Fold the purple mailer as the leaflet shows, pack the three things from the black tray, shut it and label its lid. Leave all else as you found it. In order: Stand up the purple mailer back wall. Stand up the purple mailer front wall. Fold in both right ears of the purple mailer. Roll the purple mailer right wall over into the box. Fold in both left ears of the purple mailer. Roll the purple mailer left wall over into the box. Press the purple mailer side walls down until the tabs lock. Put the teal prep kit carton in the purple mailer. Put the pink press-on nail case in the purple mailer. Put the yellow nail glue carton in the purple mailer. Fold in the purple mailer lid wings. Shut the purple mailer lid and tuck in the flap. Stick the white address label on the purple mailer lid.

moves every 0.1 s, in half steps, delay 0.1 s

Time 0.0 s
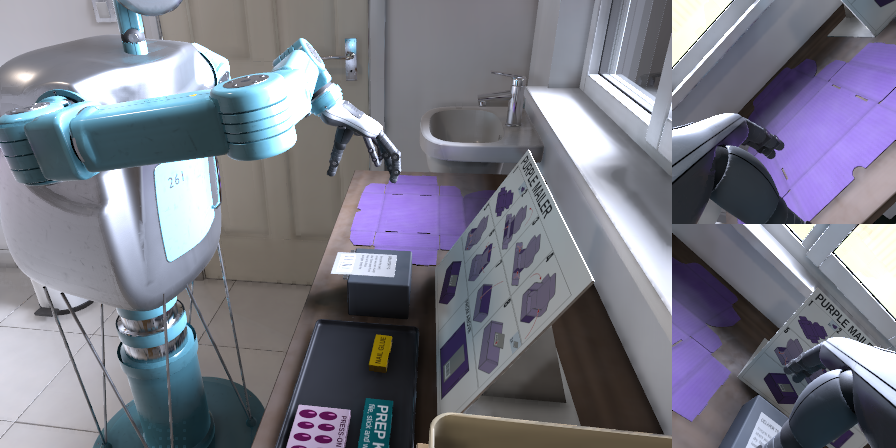C527 R509592476500600500597500477096t515488623i521606624m504606625e473545410 L508619565500600500403500523096t515512623i521394624m504394625e424599598

hold
R500492500e496480499 L500492500
R497478500e489450501 L500478500e500482500
R497464500e482428504 L497464500e499468502
R499462502e481428505 L497462500e499462502
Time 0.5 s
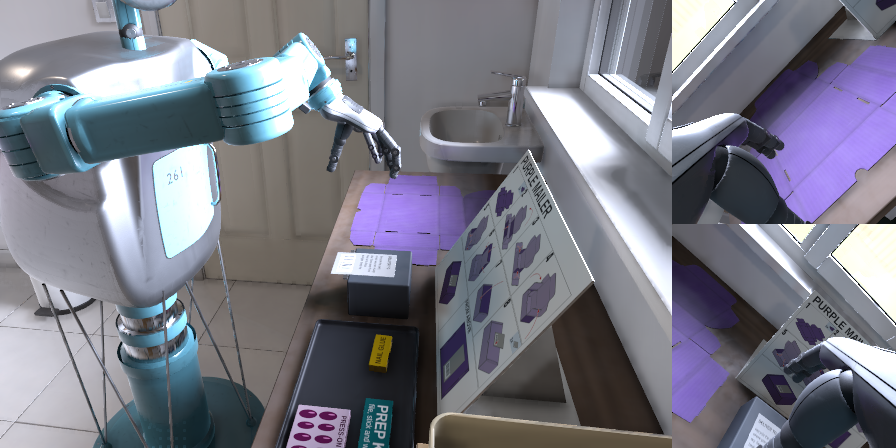C527 R508589477500600500597500477096t515488623i521606624m504606625e472540410 L508616565500600500403500523096t515512623i521394624m504394625e424598598

R503472500e485444503 L500472500e499470502
Re492468501 L503490500e502486501
L503500500
hold
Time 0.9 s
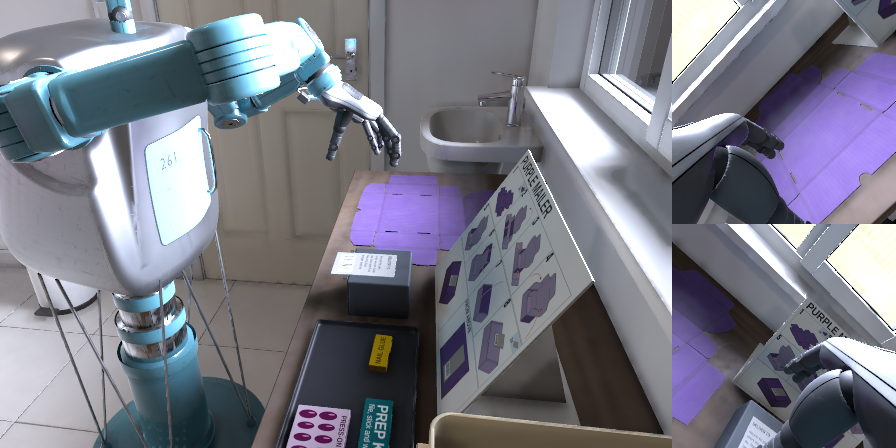C527 R509584476500600500597500477096t515488623i521606624m504606625e468529411 L508611565500600500403500523096t515512623i521394624m504394625e424591599

hold
hold
hold
Lt500503499i500496498m500498499
Lt500511495i500488494m500491496
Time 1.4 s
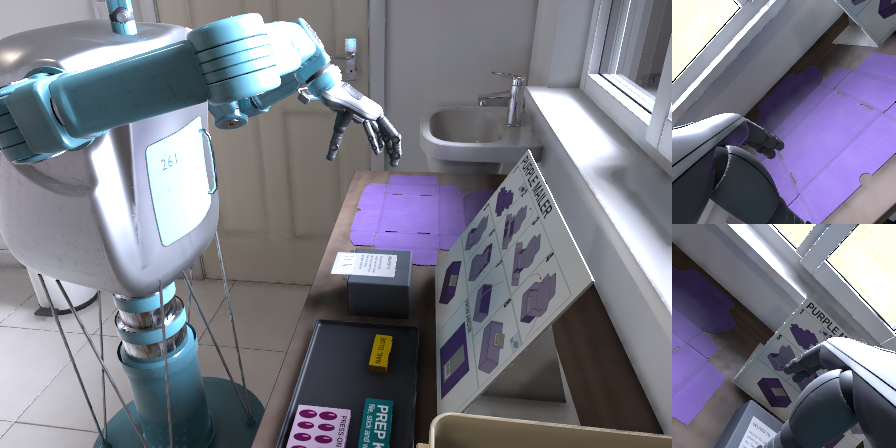C527 R509584476500600500597500477096t515488623i521606624m504606625e468528411 L508611565500600500403500523096t515512623i521394624m504394625e424592599

Lt500518490i500479487m500487492
Lt504520485i500479485m500481486
Lt500514488i500485488m500487489
Lt500508492i500492492m500490492
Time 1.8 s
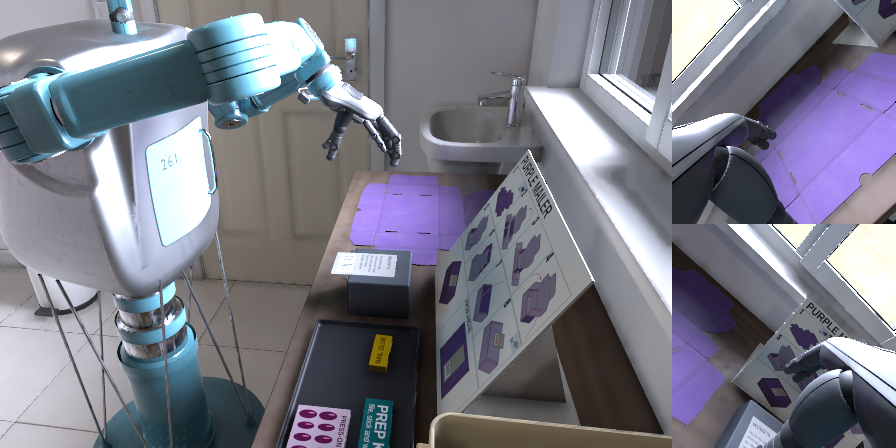C527 R509584476500600500597500477096t515488623i521606624m504606625e468528411 L508611565500600500403500523096t517532611i521375614m504377614e424592599

Lt498503497i500496496m500495496
Li500499498
hold
Rt500497499i500504498m500502499 Li500500499m500499499
Rt500489495i500513494m500508496
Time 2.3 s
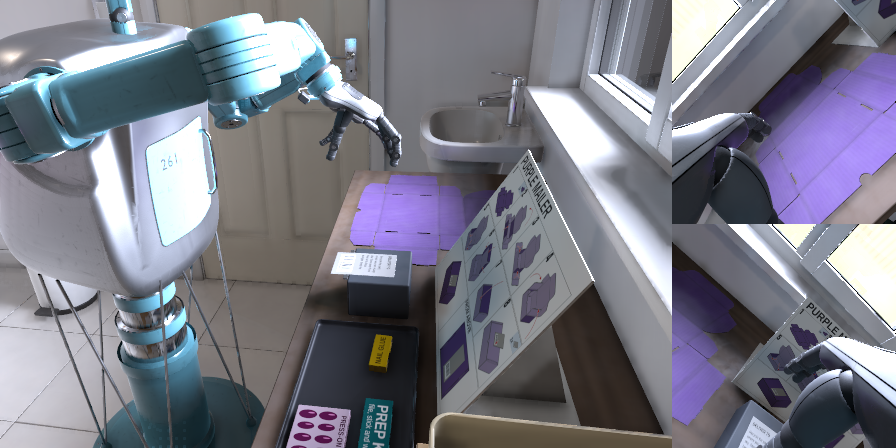C527 R509584476500600500597500477096t515488623i521606624m504606625e468529411 L508611565500600500403500523096t515536607i521371608m504370609e424592599

Rt500482489i500519488m500515490
Rt500481487i500520486m500516489
Rt503486488i500514488m500515488
Rm500511491
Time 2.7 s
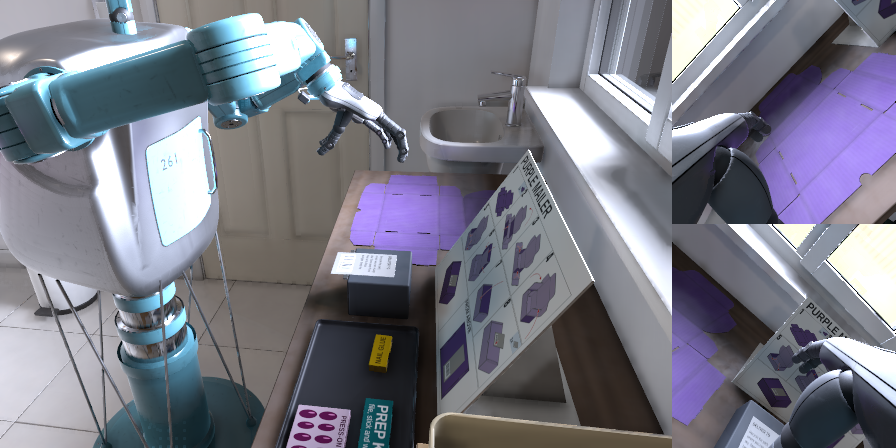C527 R509584476500600500597500477096t515469612i521625612m504622615e468529411 L508611565500600500403500523096t515536607i521370607m504369608e424592599

Rt502496496i500503496
Rt497499498
Rt497500499
B500507501
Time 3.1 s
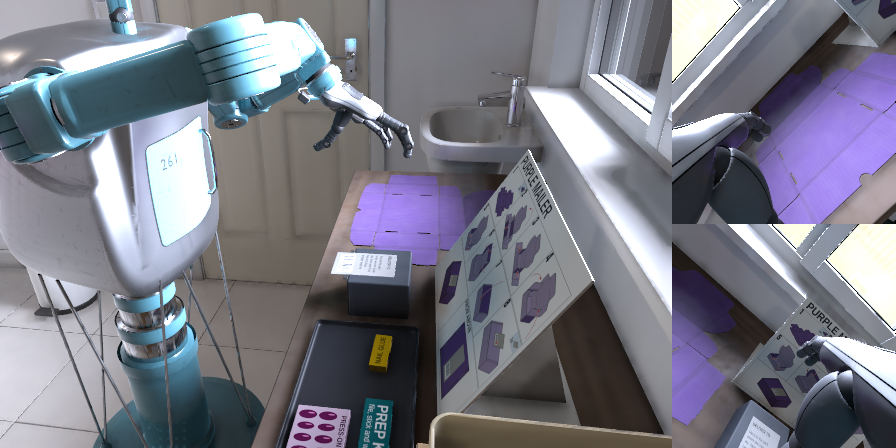C527 R509584476500600500597500477096t516464606i521630607m504631608e468528411 L508611565500600500403500523096t515536607i521370607m504369608e424592599

B500518502
B499531504
B499542506
B498551507
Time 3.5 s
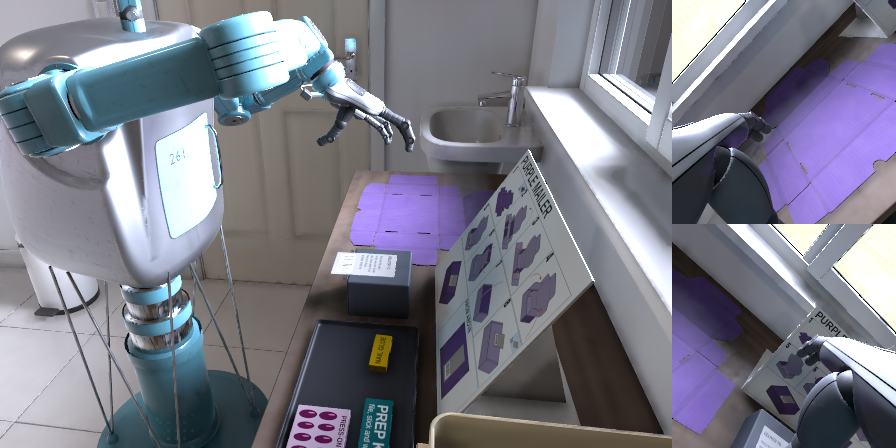C527 R511584487500600500598500478096t515464606i521630607m504631608e470529418 L509611575500600500402500522096t515536607i521370607m504369608e425592606

B498557508
B498561509
B498562509
B498560508
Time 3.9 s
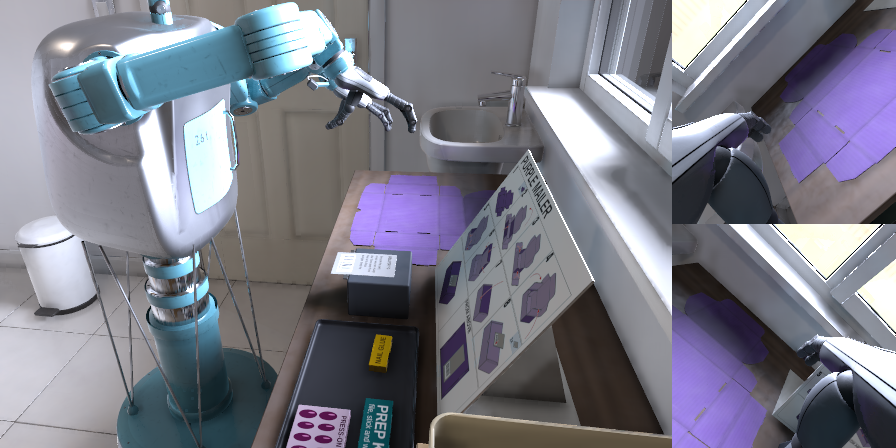C527 R516584515500600500598500480096t515464606i521630607m504631608e477529444 L512611604500600500402500520096t515536607i521370607m504369608e427592631

B499556507
B499549507
B499540506
B499528504
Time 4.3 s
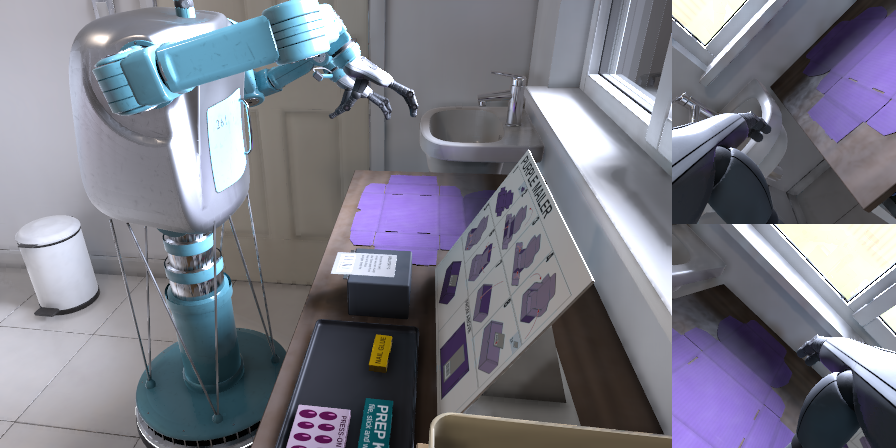C527 R520584542500600500598500483096t515464606i521630607m504631608e483528471 L514612630500600500402500518096t515536607i521370607m504369608e428592656

B500516502
hold
hold
hold
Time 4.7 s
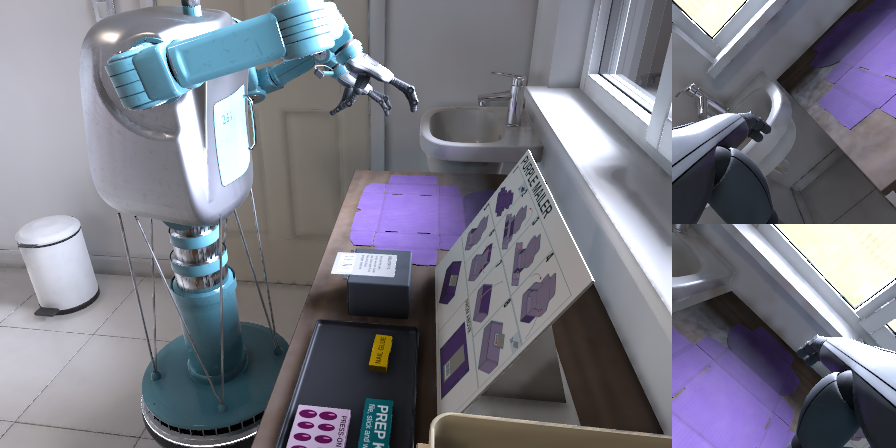C527 R521584548500600500599500483096t515464606i521630607m504631608e485528480 L514611637500600500401500517096t515536607i521370607m504369608e429592665

hold
hold
hold
hold
hold
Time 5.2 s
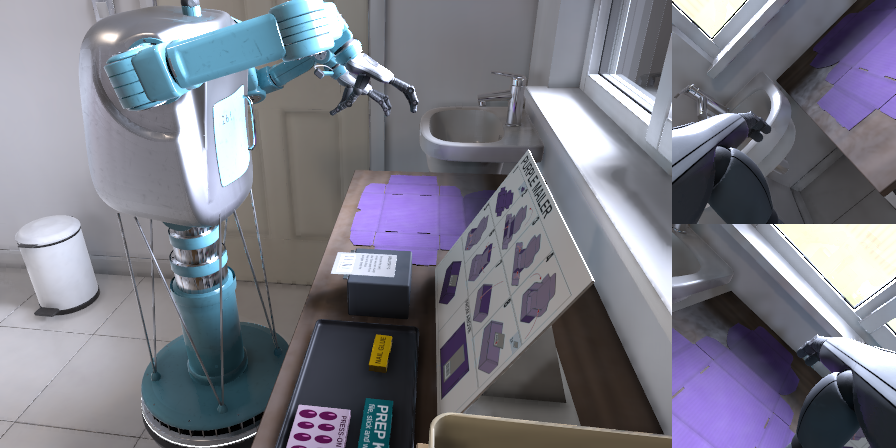C527 R520584548500600500599500483096t515464606i521630607m504631608e484528480 L514611636500600500401500517096t515536607i521370607m504369608e429592665

R496504505505500504500
R487510513513502510500
R478514526521504519500
R466518537531504529500
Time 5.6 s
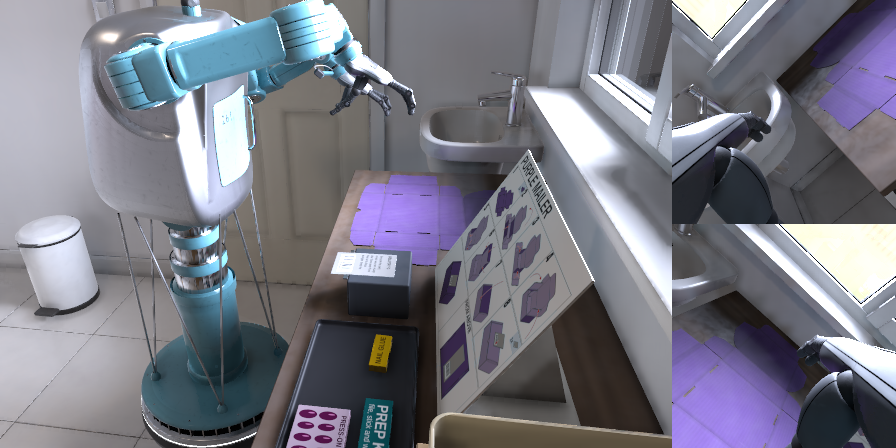C527 R519585550495600506598506482096t515464606i521630607m504631608e485530479 L514611636500600500401500517096t515536607i521370607m504369608e429592665

R457516550542508537500e505536486
R449510557552512545500e505542481
R443498567560516553500e504556478
R442480572567520564500e503570477
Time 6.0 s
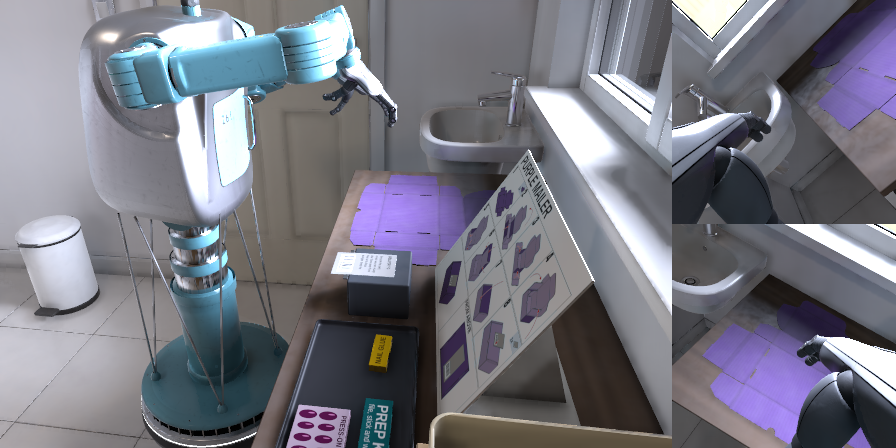C527 R508587563470587538591539483096t515464606i521630607m504631608e486537476 L514611636500600500401500517096t515536607i521370607m504369608e429592665

R449456570575526573500e498576473
R463430562581532582500e492586468
R485406546584538592500e486592469
R516388525588544602500e477598470
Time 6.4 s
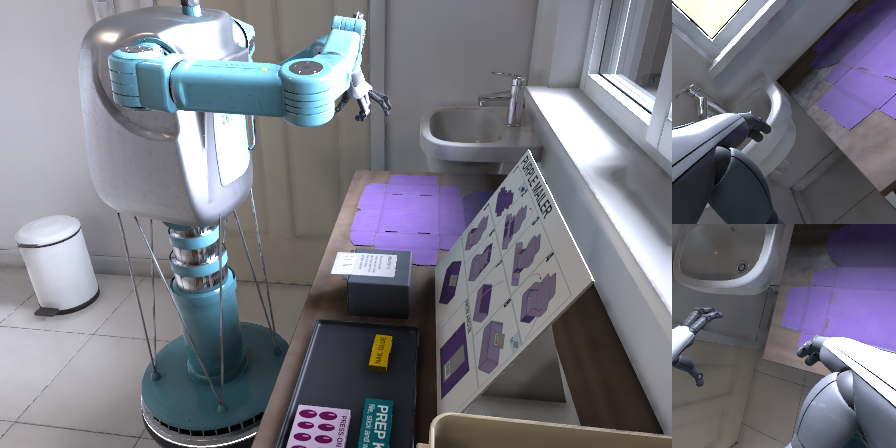C527 R497574579449528581553584504096t515464606i521630607m504631608e486553471 L514611636500600500401500517096t515536607i521370607m504369608e429592665

R555382497589548614500e470600470
R590394468586548621500e465596476
R616422448581546625500e464588485
R634458434576544628500e463576492
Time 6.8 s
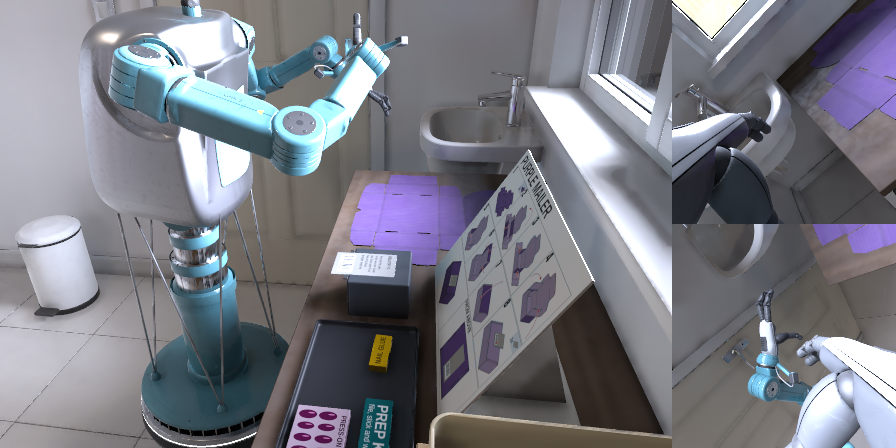C527 R513548576494445583487583554096t515464606i521630607m504631608e480572466 L514611636500600500401500517096t515536607i521370607m504369608e429592665

R642498427570540629500e466566499
R642536420567536629500e468556503
R638568412566536631500e469550501
R624592401564538630500
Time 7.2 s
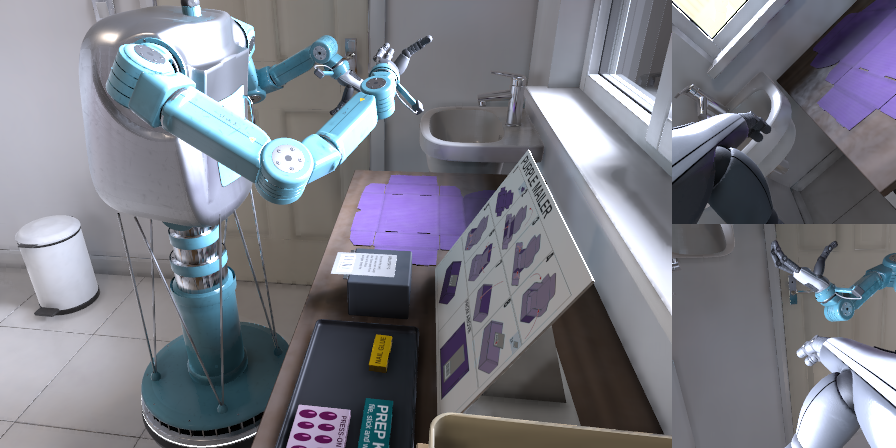C527 R545549559572444542459515590096t515464606i521630607m504631608e473586465 L514611636500600500401500517096t515536607i521370607m504369608e429592665

R601606388562538623500
R571610378559538613500e466532479
R542608376555536603500e463530472
R515600378552534593500e463526469
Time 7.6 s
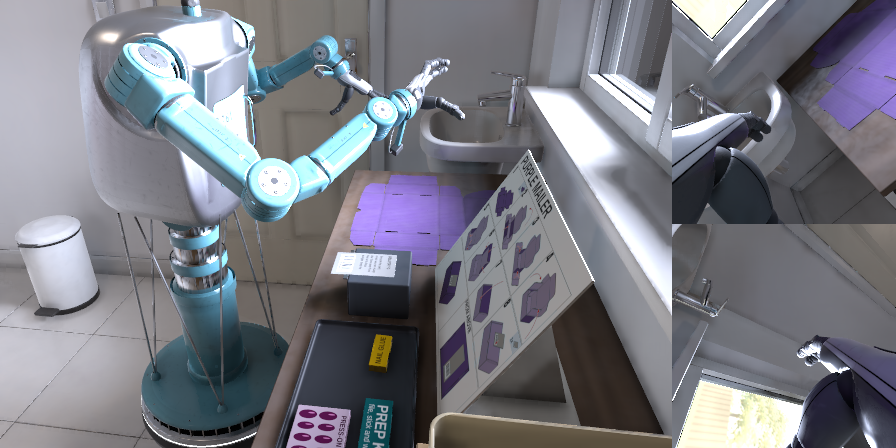C527 R565573533599513507501451587096t515464606i521630607m504631608e467594462 L514611636500600500401500517096t515536607i521370607m504369608e429592665

R495588385547532584500e463520466
R476574396541528574500e464516468
R462564408536526568500
R454556422532522560500
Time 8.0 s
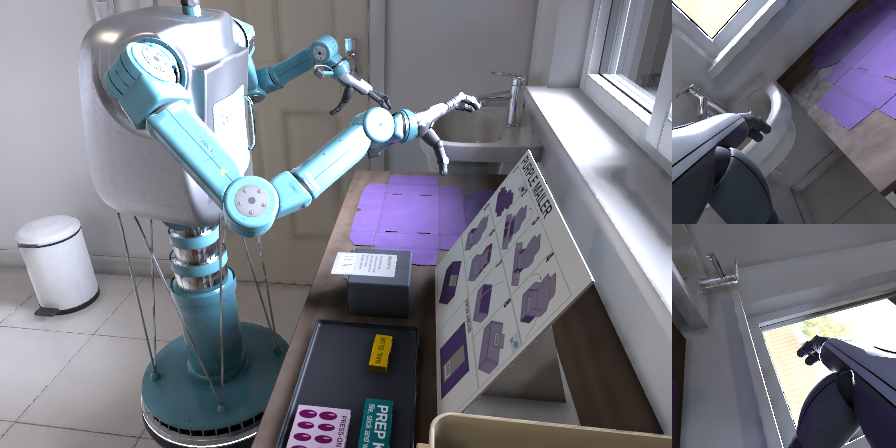C527 R562593510575566501551441562096t515464606i521630607m504631608e459598455 L514611636500600500401500517096t515536607i521370607m504369608e429592665

R451544435525520552500e471508473
R450536447522516544500e474508478
R453528456518512539500e477506480
R458522466514510531500
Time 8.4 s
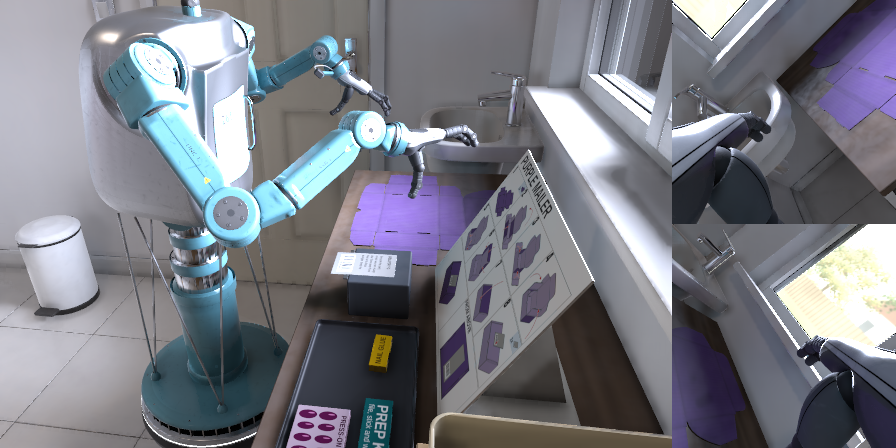C527 R550603497547588508578454543096t515464606i521630607m504631608e452600449 L514611636500600500401500517096t515536607i521370607m504369608e429592665

R465516476511508526500
R475510483507504518500
R484506491504502511500
hold
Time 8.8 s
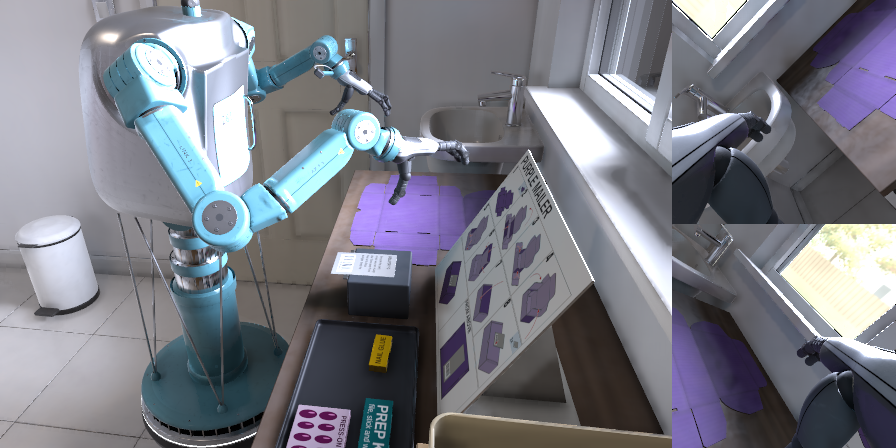C527 R543607492533594513586465536096t515464606i521630607m504631608e449600446 L514611636500600500401500517096t515536607i521370607m504369608e429592665

hold
hold
R506506502t500503504i500496504m500495504 L522502481498504496500t500496504i500504504m500504504
R513512503t500504503i500497502m500498501 L546506462498506493500t500496503i500503502m500502501
R518518503t500501502i500499502m500498502 L557508455497506490500t500498501m500502502
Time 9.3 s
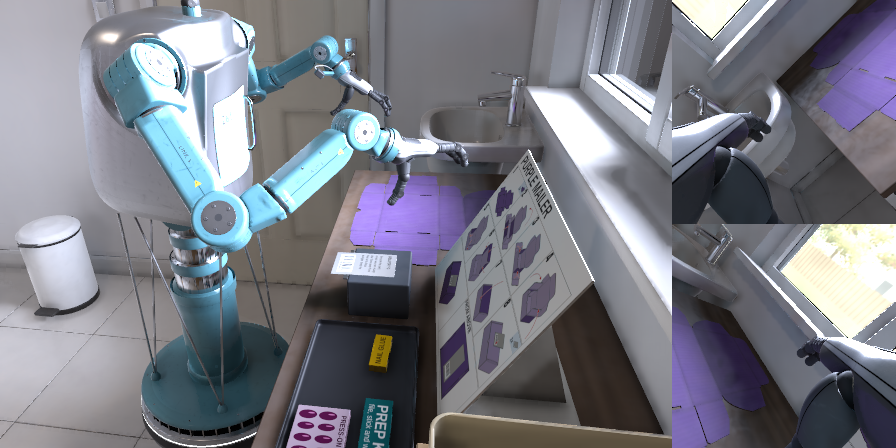C527 R542607492532594513587466536096t515465607i521629607m504630609e449600445 L516611635501600499402501518096t515536607i521371608m504370609e430592665

R518518503t500505505i500495505m500495505 L556508457496508489500t500495504i500505504m500506505
R515516504t500509507i500490508m500490508 L553508457496508489500t500491507i500508507m500510508
R515518504t501506505i500495503m500497501 L553510457497508488500t500492506i500502501m500502500
R516518505t500498499i500497502m500498501 L554512456497508488500t500489506i500508503m500504500
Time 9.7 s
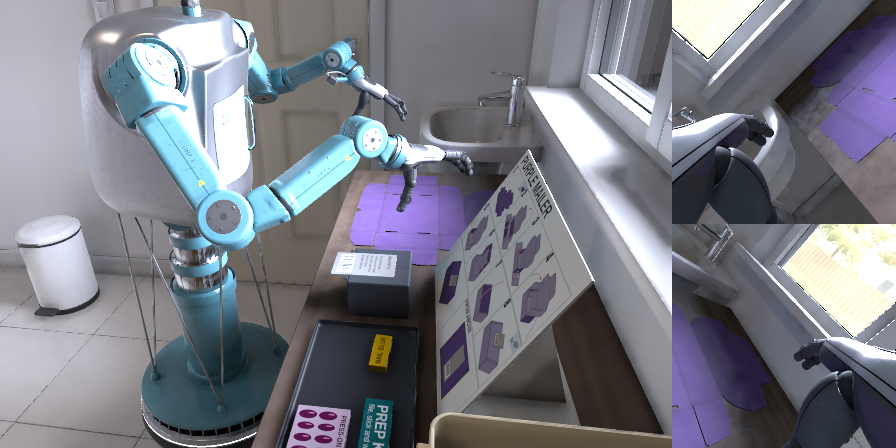C527 R546611493532594513587466536096t515470613i521623613m504623614e450601447 L528613626507600497403508523096t515530612i521377613m504377615e440592664

R515518504t500502501i500494504m500495504 L553512457496508489500t500502499i500504503m500504503
R515518504t500507504i500489508m500490508 L552514459496506489500t500499501i500508507m500509508
R515520504t500510506i500488508m500489508 L552516459496506489500t500496503i500507506m500509508
R515522504t500508505m500488507 L550516458497508490500t500492505i500511507m500511507
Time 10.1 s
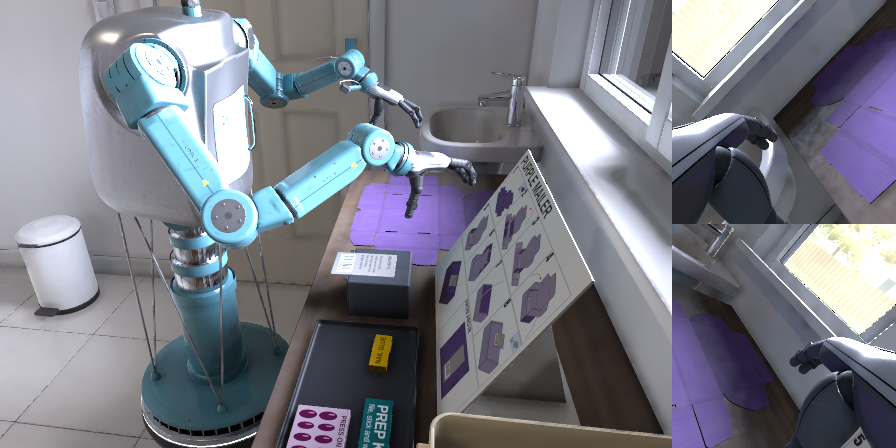C527 R549615494532594513587466536096t515475616i521615619m504617619e451601450 L539616616515599494405516528096t515524616i521383617m504382618e449595660

R515524504t500506503i500492503m500494503 L552518459497508490500t500492505i500512506m500512505
R515524504t500506503i500493503m500494502 L553522460497506490500t500493503i500507503m500506502
R516526505t500508503i500493501m500493500 L553526460498504493500t500492503i500507502m500506501
R518528503t500511503i500493501m500490500 L553526460498504493500t500488503i500505501m500505500
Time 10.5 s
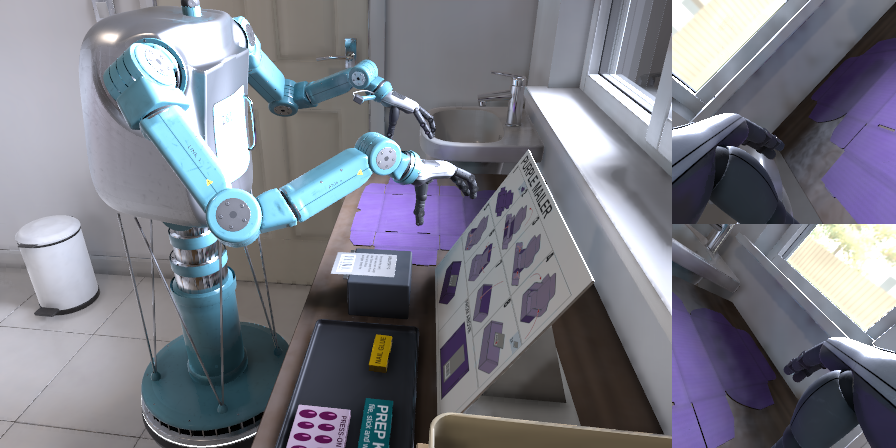C527 R553620494532594513587466536096t515484621i521604625m504607625e453602452 L550620607521597491408522533096t515515622i521396625m504395625e457599652

R518528503t500511502i500494500m500493500 L553526460498504493500t500490502i500504500m500508500
R516528505i500495500m500494500 L552528462499506492500t500493501i500505499m500505500
R516528505t500506500i500495500m500494500 L552528462497506490500t500493500m500506500
R518528503t500506500i500495500 L555530461496504492500t500496500i500502498m500505500
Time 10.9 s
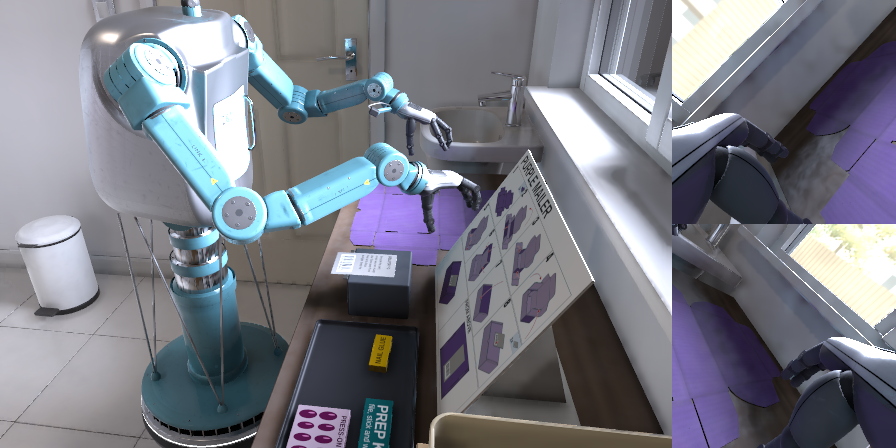C527 R556626495532594513587466536085t515496624i521596625m504597625e454602455 L562626599525596489410527536084t515503625i521406628m504403625e465602643

R516528505t500508500i500495500m500493500 L555530461498504493500t500494500i501505499m500507500
R516530505i500495500 L554530463499504492500t500491500i500507500m500506500
R516528505t500506500i500495500m500495500 L550528465499504492500t500496500i500503500m500505500
R510516503t500505500i500495500m500495500 L531518479t500497500i500503500m500505500
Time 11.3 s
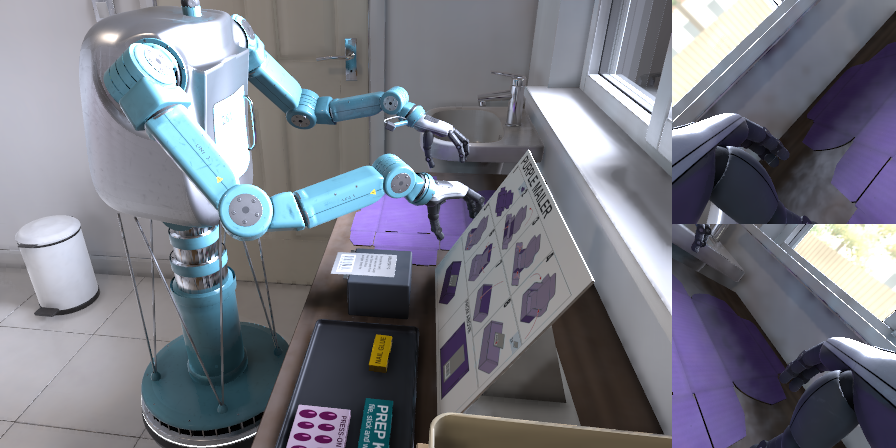C527 R560632496532594513587466536070t515504624i521589625m504589625e456602458 L574632591529595487413532538070t515496625i521412626m504410625e473603633

Rt500510500i500494500m500497500 L510506493t500498500i500501500m500501500
Rt500502500i500498500 Lt500488500i500507500m500504500
Rm500499500 Lt500500499i500501500m500502500
Lt500496500i500502500m500503500
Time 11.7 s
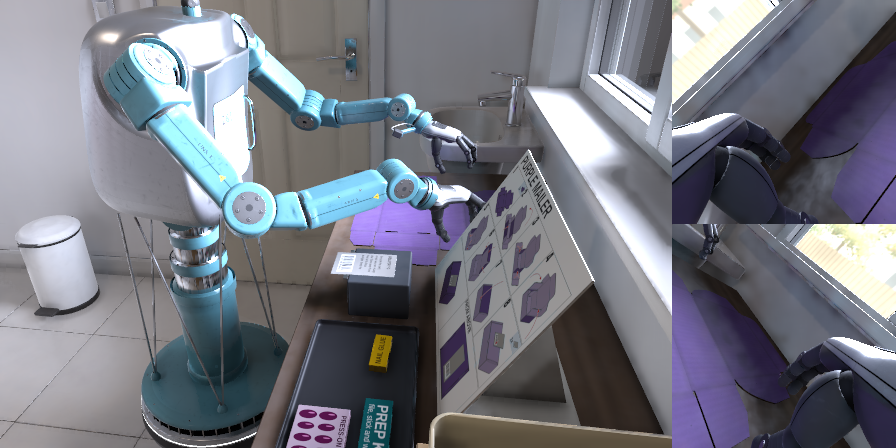C527 R561634497532594513587466536058t515512624i521583625m504585625e457602459 L578634588531594486414534539061t515490625i521416626m504414625e476603630

Lt500504500i500498500m500501500
hold
R501502498
hold
R500500500
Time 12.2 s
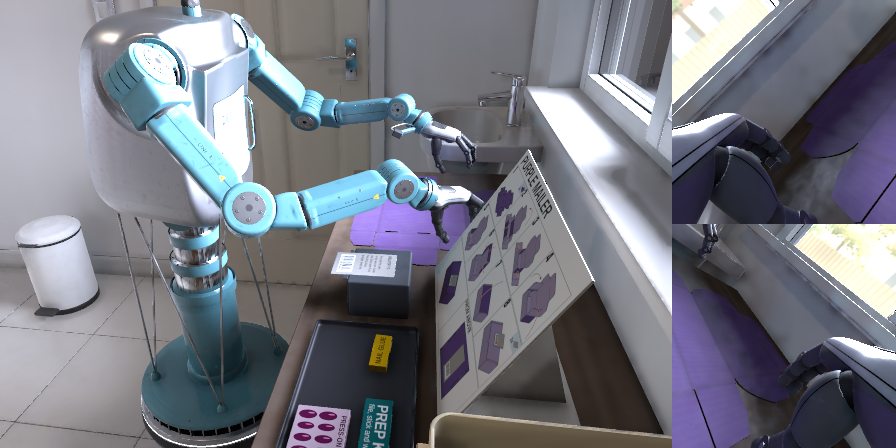C527 R561634496532594513587466536060t515509624i521584625m504585625e457602459 L578634588531594486414534539060t515491625i521416626m504416625e476603630

hold
hold
R496518502 L498518503
R492534507499500502500 L495536506
R494538508 L495540504
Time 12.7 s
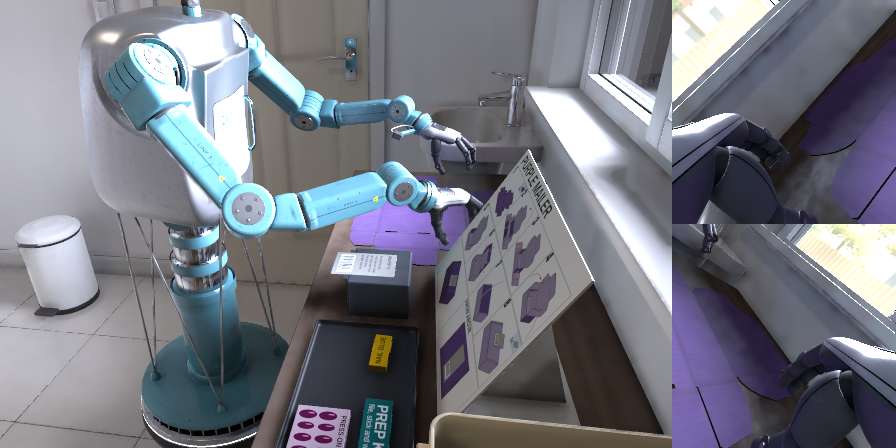C527 R561637497531594513587466536060t515509624i521584625m504585625e457602459 L577637588531594486414534539060t515491625i521416626m504416625e475603630

R498528503 L497528500
R500516500 L500516500
hold
hold
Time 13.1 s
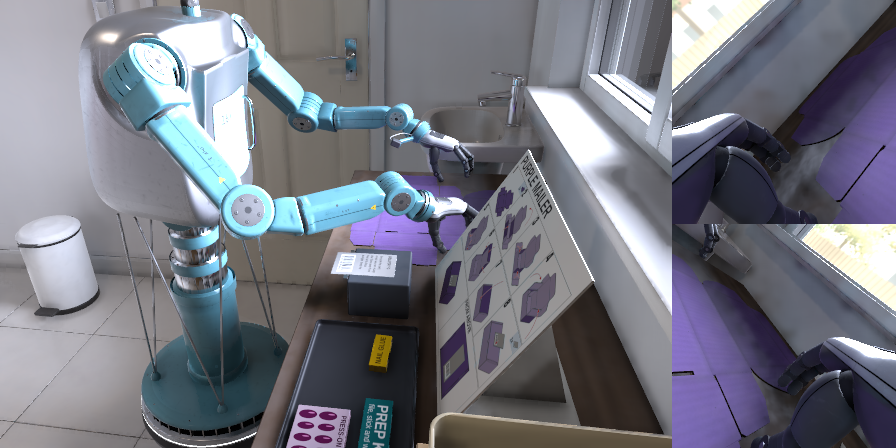C527 R560641497531594513587466536060t515510624i521584625m504585625e456603460 L577641588531594486414534539059t515490625i521416626m504416625e474604629

hold
R483502502 L484504501
R465502503 L466504504
R450500507 L452502506
R444500507 L444502507500502500500
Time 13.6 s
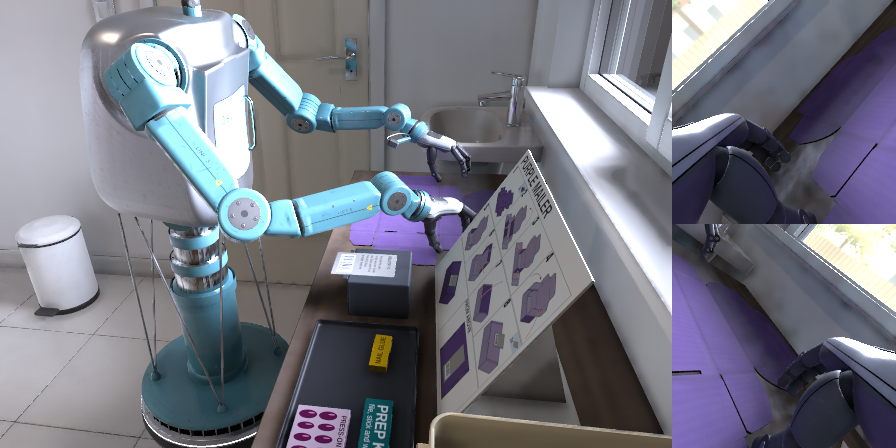C527 R557641498531594513587467536059t515511624i521584625m504585625e453605459 L574641589531594486414534539058t515489625i521416626m504416625e471606631

R443500509t501498500 L442502506t500503500
R442500506500502500500 L441502508t500504500
R441500508 L441502508t500504499
R441500508 L440502509t500504499
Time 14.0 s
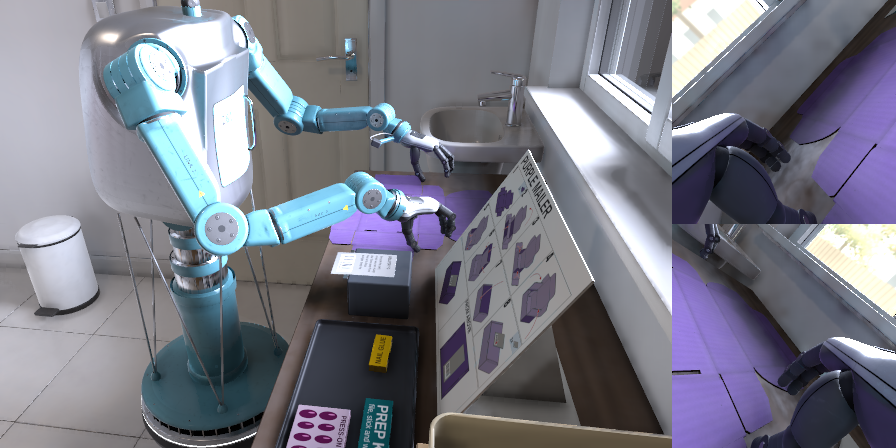C527 R545641499531594512587466536060t515510624i521584625m504585625e443610457 L562641590531594486415534539058t515489625i521416626m504416625e461609637

R441502508 L440502507
R444500507 L442502506t500503500e447508517
R447500507 L447502507e451504515
R452500506 L451502505e456502514
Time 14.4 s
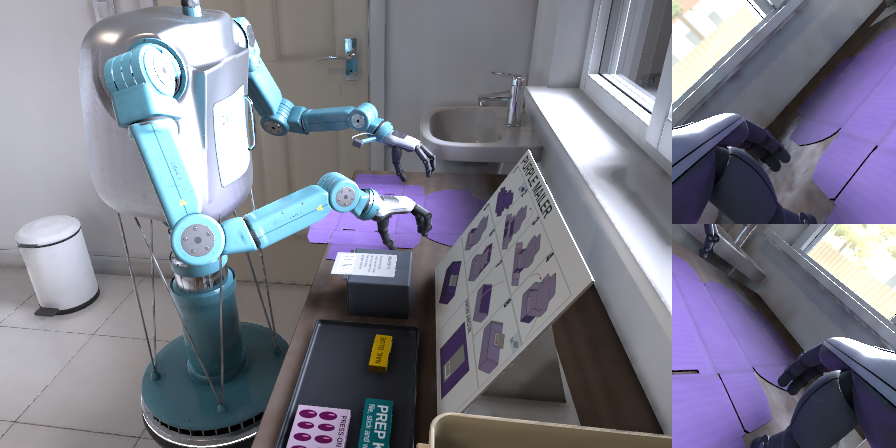C527 R532641501532594512587466535060t515509624i521584625m504585625e432614455 L550641592531594486415535539060t515491624i521416626m504416625e450610641

R461502505 L458502506e463500512
R469502504 L468504506e470500510
R483500502 L482502504e484498505
Lt501503501e493500502
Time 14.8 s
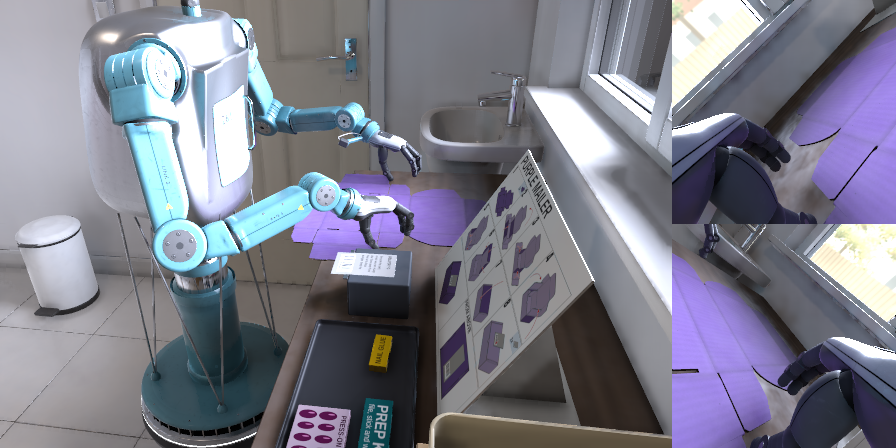C527 R523641502531594512587466535060t515509624i521584625m504585625e424615454 L541641593531594486415534539060t515491624i521416626m504416625e442610644

L498502499500502500500
hold
L500504500
L500502500
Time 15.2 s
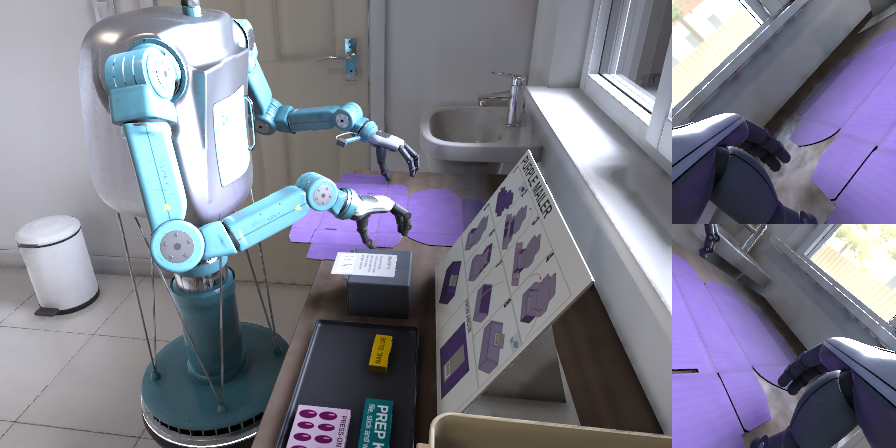C527 R523641502531594512587466535060t515509624i521584625m504585625e424615454 L540641593531594486415534540060t515491625i521416626m504416625e442610645

R506492499 L506494499
R511478499 L511482499
R511456499 L511458499t500500499
R507444498 L507442498t500498500
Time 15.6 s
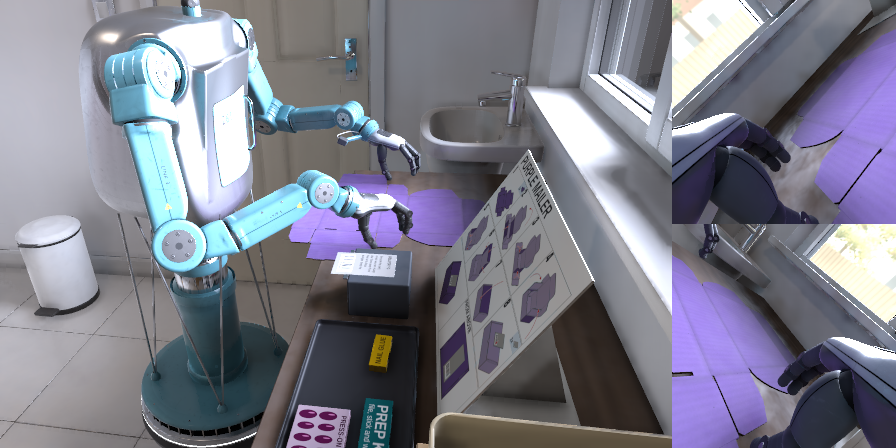C527 R524639502531594512587466535060t516509624i521584625m504585625e425615453 L541639593531594486415534540062t516493625i521416626m504416625e443610645

R503460500 L503458500
R500486500
hold
hold
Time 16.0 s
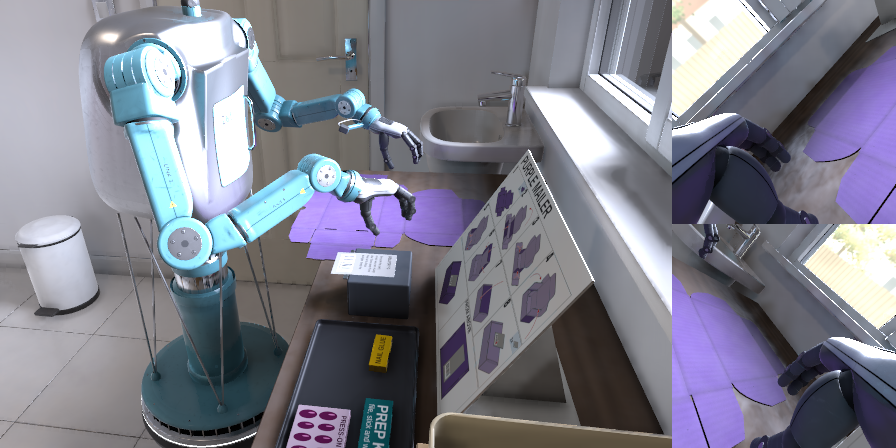C527 R525631502531594512587466535061t516509624i521584625m504585625e428614452 L542631593531594486415534540060t516491625i521416626m504416625e446608646

B497502498
B489509491
B478520483
B467529475
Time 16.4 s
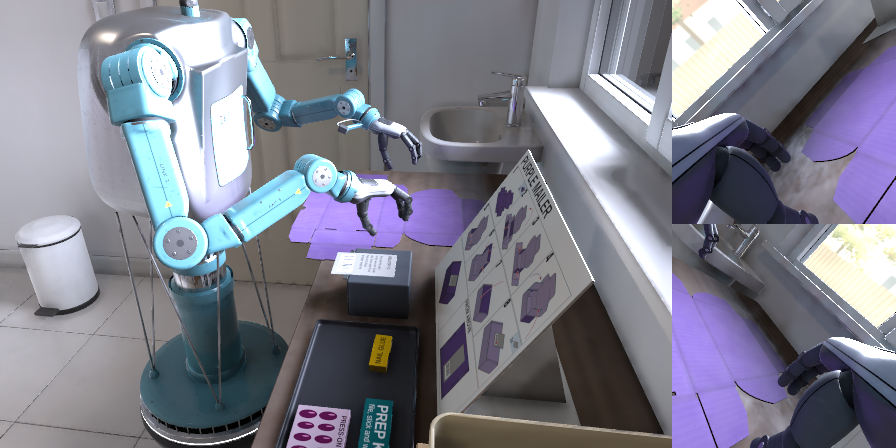C527 R522632502531594512588466534061t516509624i521584625m504585625e426614454 L541632593531594485416534542060t516491625i521416626m504416625e445608647

B461535470
B459536468
B462534470
B468529475
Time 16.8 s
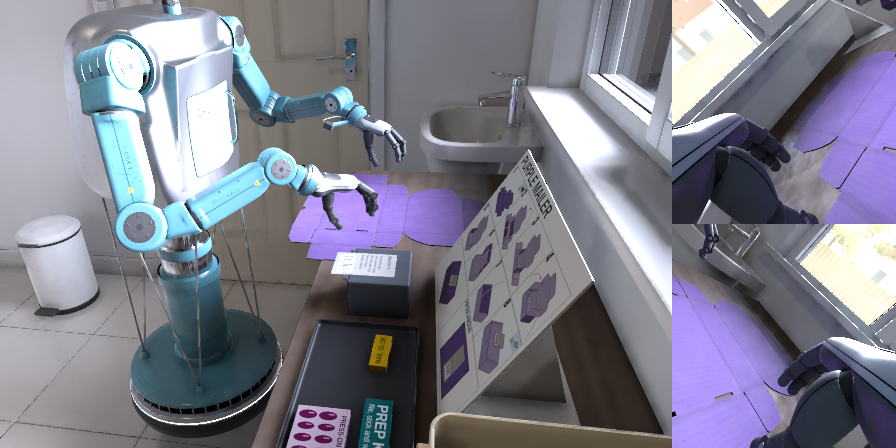C527 R503631510532594509591466526061t516509624i521584625m504585625e404614469 L530631599529594482420534549060t516491625i521416626m504416625e441608660

B477521482
B488511490
hold
hold
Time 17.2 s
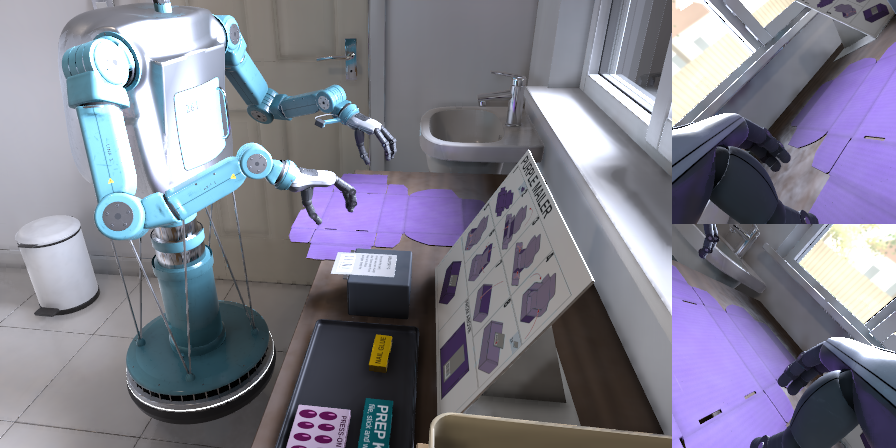C527 R493631515533594507592466521061t516509624i521584625m504585625e391614481 L525631602529594481423535553060t516491625i521416626m504416625e438608670

hold
hold
hold
hold
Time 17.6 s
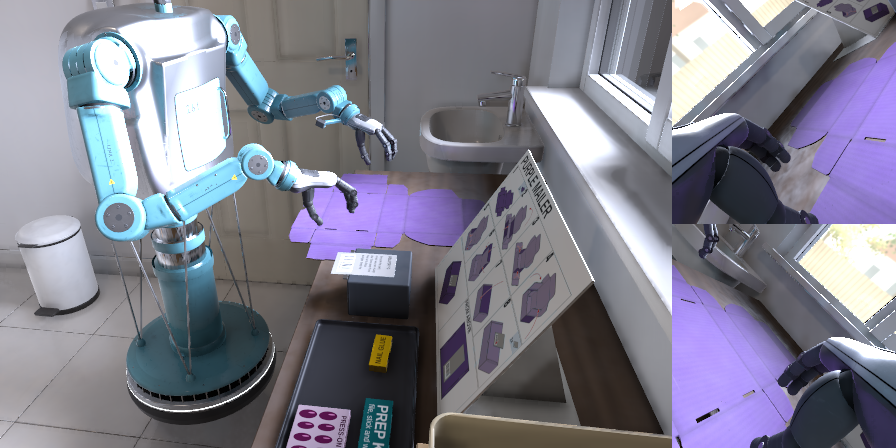C527 R494631515533594507592466521061t516509624i521584625m504585625e391614480 L526631602529594481422534553060t516491625i521416626m504416625e439608669

R492502540499488502500t500503500i500498500m500498500 L515498494488492516500
R483504578499478504500t500506500i500496500 L530494490478482531500
R482506592498474506500t500503500i500498500 L539494489474478538500
R482510589498474506500t500504500i500497500m500498500 L535496487474478538500
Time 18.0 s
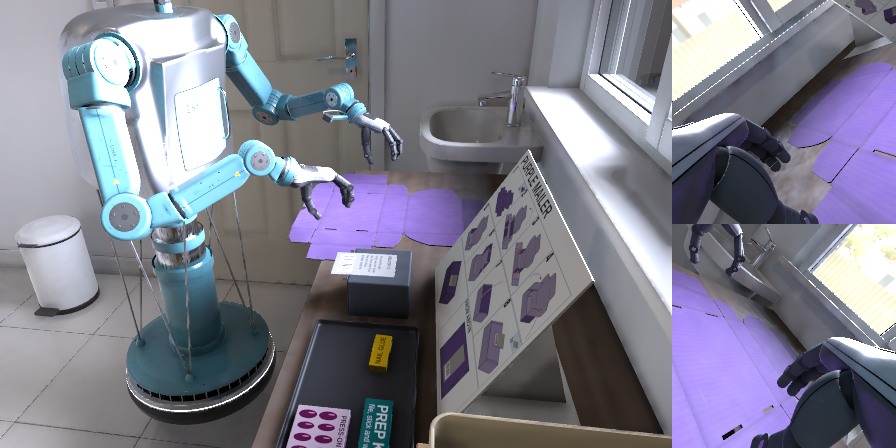C527 R492632525530595510590468531055t516512624i521582625m504583625e393614482 L529631600517595473414527543060t516491625i521416626m504416625e443609666

R482514587498474506500t500514498i500491499m500494499 L534496486474478538500
R482518582499474504500t499504500i500496500m500495500 L535496487474478538500
R483524578499476504500t500502500i500498500m500499500 L533498487474478538500
R485526572499478504500t500496501m500499501 L530500487474476538500
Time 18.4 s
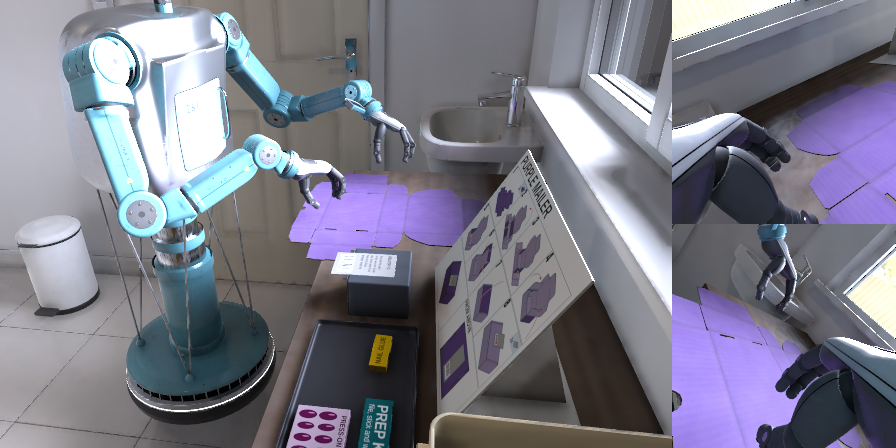C527 R488635543524596513583472548042t515520624i521576625m504578625e397615487 L536630596496590456403507525060t516491625i521416626m504416625e452609658

R490516546499486504500 L529500489474476538500
Rm500498500 L527500491474478538500
L524500491474478538500
L523502490474478538500
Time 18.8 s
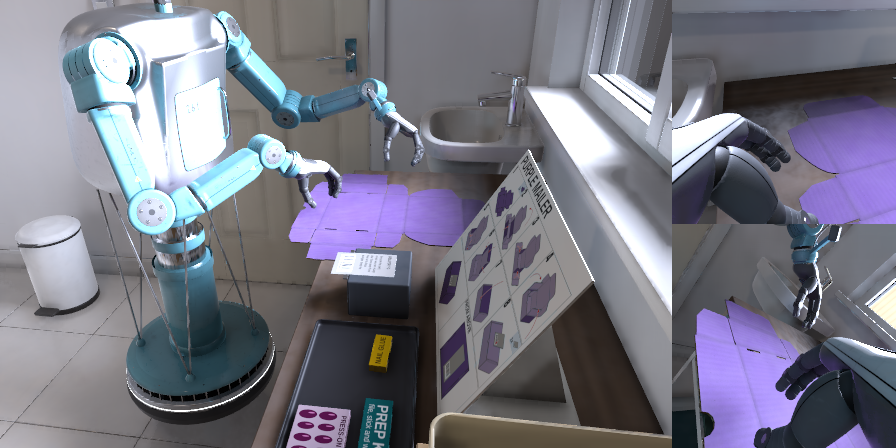C527 R486638551521597514580475555044t515517624i521576625m504577625e400616491 L541629593481575437402482509060t516491625i521416626m504416625e459607651

L523504490473478535500
L521508489475478536500
L520510487474478538500
L520512487474476538500
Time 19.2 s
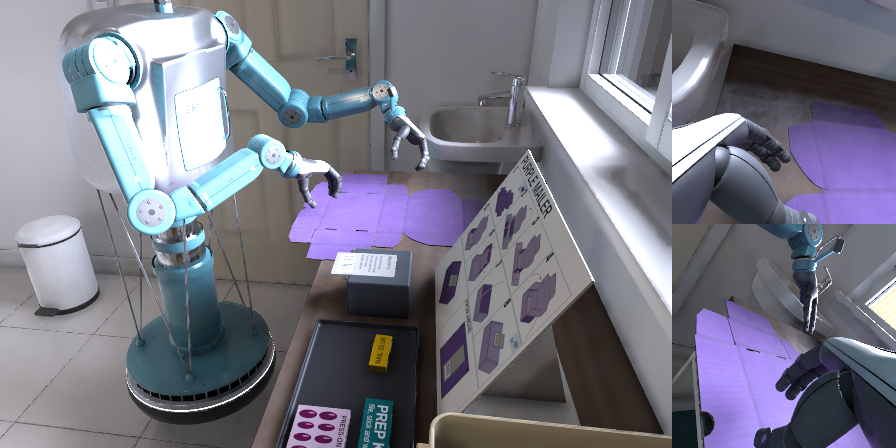C527 R486638551521597515580474555044t515517624i521576625m504577625e400616490 L545630590474555421410457500060t516491625i521416626m504416625e465605644

L517516488474476538500
L515518487474478538500
L515518487475478536500
L511518489476480535500
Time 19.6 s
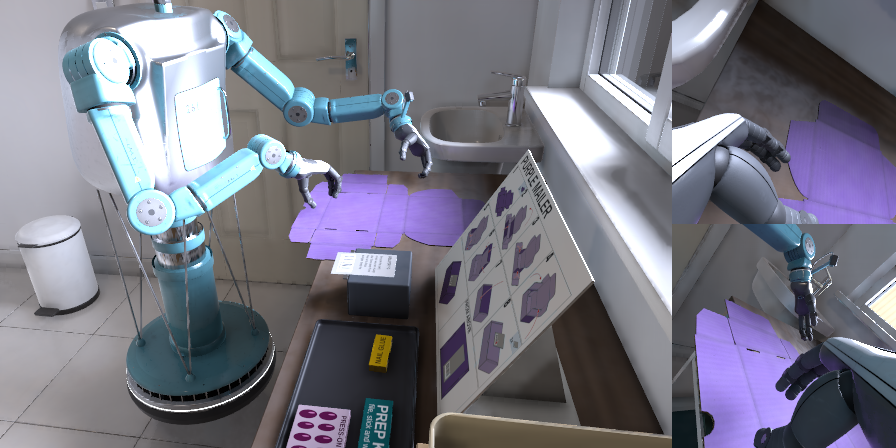C527 R486638551521597515580474555044t515517624i521576625m504577625e400616490 L549632587476530408426433497060t516491625i521416626m504416625e469603639

L508512493486486522500
L502504497
hold
L499502502500500500500
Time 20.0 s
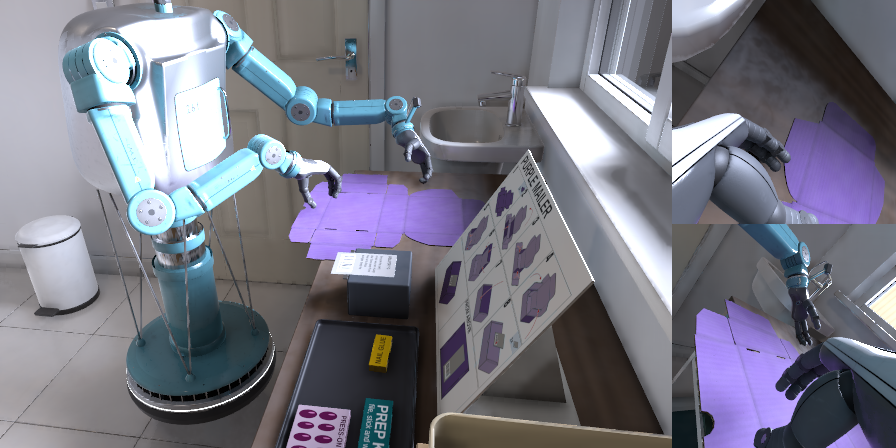C527 R486638551521597515580474555044t515517624i521576625m504577625e400616490 L550634585480519404436423498060t516491625i521416626m504416625e471601636

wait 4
R502500501
hold
hold
hold
